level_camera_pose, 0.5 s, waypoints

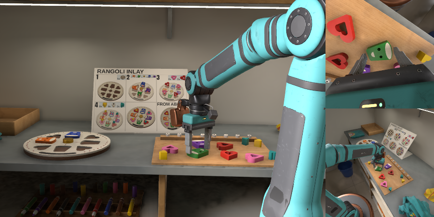R 127 370 1208, 0 100 0, -78 0 -62, 77. Camera 404, 0 19 98, 100 -2 0
R532592552500600500422500438077

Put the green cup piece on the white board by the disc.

R532594552500600500422500438058
